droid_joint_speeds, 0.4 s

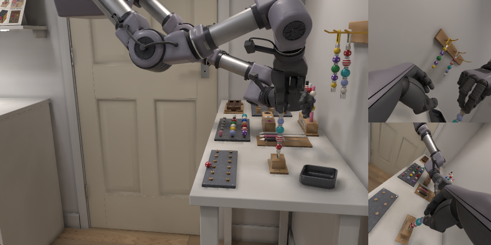R joints 37 16 75 52 -106 -74, 570 -294 159, 1 -1 -100, 13 99 -1, 3, tips 15 38 124, 21 55 125, 5 56 125, -12 43 56, -28 40 51. L joints 42 -17 27 100 -43 -51, 620 -186 142, 0 -98 -19, -95 6 -29, 21, tips 15 -29 125, 22 -65 126, 5 -65 125, -12 -65 122, -32 -65 109. Torso joints 620. Base. Camera 481 -1140 338, -17 95 -25, 99 17 -2

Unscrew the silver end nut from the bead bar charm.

[-0.33, 0.05, 0.53, -0.12, 0.44, 0.94, 0.94, 0.000, -0.025, 0.007, 0.000, 0.018, 0.003, 0.000, 0.017, 0.007, 0.000, 0.000, 0.000, 0.000, 0.000, 0.000, 0.00, 0.00, 0.00, 0.00, 0.00, 0.00, 0.79, 0.000, 0.000, 0.000, 0.000, 0.000, 0.000, 0.000, 0.000, 0.000, 0.000, 0.000, 0.000, 0.000, 0.000, 0.000, 0.000, 0.000, 0.000, 0.000]
